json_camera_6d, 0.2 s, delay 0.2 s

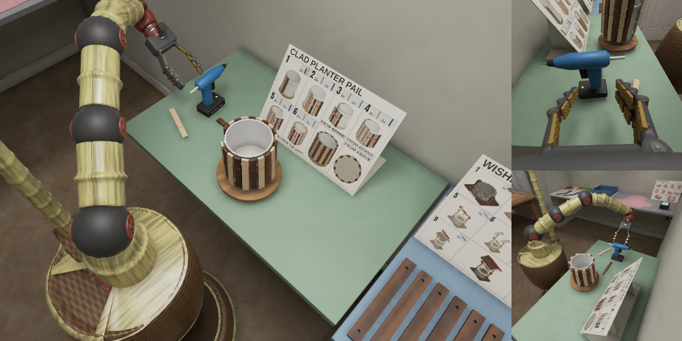R -232 -328 1280, 62 76 19, -65 64 -41, 79. Base. Camera 1001, 0 -55 -83
{"arm": {"position": [-0.232, -0.328, 1.280], "rotation": [0.430, -0.131, -0.893, -0.655, 0.635, -0.409], "gripper": 0.079}, "base": [0.000, 0.000, 0.000]}

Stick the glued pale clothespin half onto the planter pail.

{"arm": {"position": [-0.276, -0.284, 1.275], "rotation": [0.532, 0.417, -0.737, -0.816, 0.486, -0.314], "gripper": 0.036}, "base": [0.000, 0.000, 0.000]}
